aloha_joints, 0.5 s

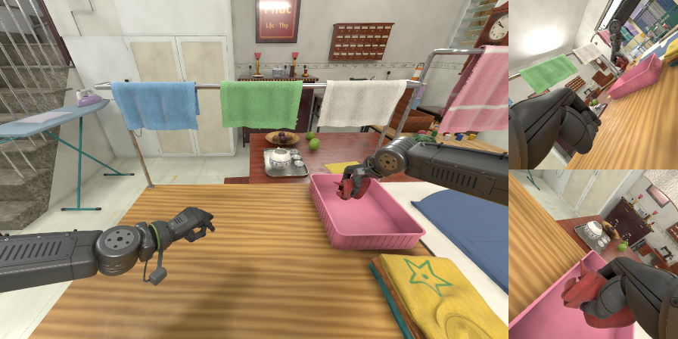R joints 116 54 -122 88 89 -47 28, 621 -311 949, -1 1 -100, 99 14 -1, 16, tips 12 19 105, 18 47 106, 3 48 105, -10 42 103, -24 43 92. L joints 109 67 -129 132 161 18 -73, 477 111 932, 41 -42 -81, -57 57 -59, 0, tips 17 -37 68, 15 -41 105, 5 -37 62, -9 -34 56, -19 -32 50. Torso joints 637. Base. Head 0 32. Camera 144 -5 1329, 85 0 -53, 0 -100 0
[1.904, 1.168, -2.251, 2.297, 2.808, 0.316, -1.282, 0.00, 0.017, -0.037, 0.068, 0.015, -0.041, 0.105, 0.005, -0.037, 0.062, -0.009, -0.034, 0.056, -0.019, -0.032, 0.050, 2.019, 0.945, -2.122, 1.528, 1.555, -0.817, 0.484, 0.20, 0.012, 0.019, 0.105, 0.018, 0.047, 0.106, 0.003, 0.048, 0.105, -0.010, 0.042, 0.103, -0.024, 0.043, 0.092, 0.637, 0.000, 0.000, 0.000, 0.000, 0.557]

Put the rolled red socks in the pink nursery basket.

[1.911, 1.164, -2.256, 2.296, 2.815, 0.316, -1.285, 0.00, 0.017, -0.037, 0.067, 0.015, -0.041, 0.105, 0.005, -0.037, 0.063, -0.009, -0.033, 0.056, -0.019, -0.032, 0.050, 2.019, 0.945, -2.122, 1.527, 1.555, -0.817, 0.485, 0.02, 0.013, 0.023, 0.104, 0.018, 0.046, 0.106, 0.003, 0.048, 0.105, -0.010, 0.041, 0.102, -0.023, 0.043, 0.092, 0.637, 0.003, -0.023, 0.000, 0.001, 0.559]
